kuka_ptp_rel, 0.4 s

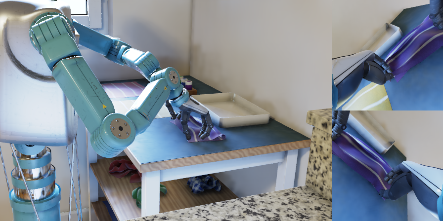R joints 33 34 -35 119 18 -85 43, 510 -199 16, 3 0 -100, 100 1 3, 28, tips 14 25 124, 21 68 125, 4 68 125. L joints 73 13 -85 100 26 -91 87, 507 -4 16, 0 0 -100, -100 -6 0, 0, tips 16 -43 122, 20 -56 125, 4 -52 123. Torso joints 247. Base. Camera 34 -1385 508, 29 91 -31, 96 -29 2

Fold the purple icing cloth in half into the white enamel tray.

R: PTP_REL {A1 -0.04, A2 0.04, A3 0.00, A4 0.14, A5 -0.04, A6 -0.05, A7 0.05}
R: GRIP(0.0)
R: SET_thumb({thumb_x 1.7, thumb_y 19.7, thumb_z -6.9})
R: SET_index({index_x 0.0, index_y -13.1, index_z -4.1})
R: SET_middle({middle_x 0.0, middle_y -9.0, middle_z -2.7})
L: PTP_REL {A1 -0.01, A2 0.03, A3 -0.01, A4 0.14, A5 -0.04, A6 -0.09, A7 0.06}
